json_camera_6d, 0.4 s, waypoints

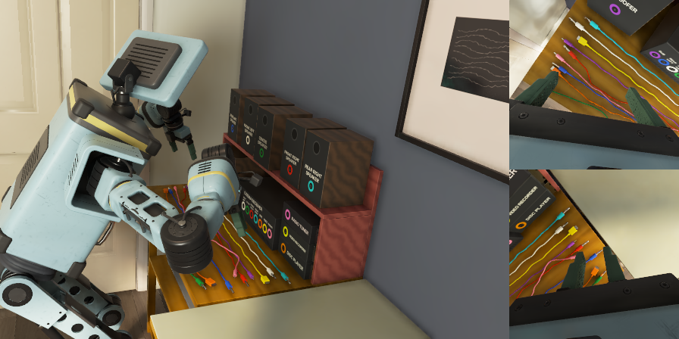R -34 161 1265, 28 91 30, -6 33 -94, 30. L -279 -68 1839, 18 80 57, 72 29 -63, 110. Base. Camera 1537, 9 -94 -33
{"right": {"position": [-0.034, 0.161, 1.265], "rotation": [0.957, -0.251, -0.146, -0.057, 0.330, -0.942], "gripper": 0.030}, "left": {"position": [-0.279, -0.068, 1.839], "rotation": [0.666, -0.526, 0.528, 0.724, 0.287, -0.627], "gripper": 0.110}, "base": [0.000, 0.000, 0.000]}

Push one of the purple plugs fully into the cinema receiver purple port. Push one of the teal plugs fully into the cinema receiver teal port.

{"right": {"position": [-0.034, 0.161, 1.265], "rotation": [0.957, -0.251, -0.146, -0.057, 0.330, -0.942], "gripper": 0.030}, "left": {"position": [-0.279, -0.068, 1.839], "rotation": [0.666, -0.526, 0.528, 0.724, 0.287, -0.627], "gripper": 0.110}, "base": [0.014, 0.004, 0.022]}
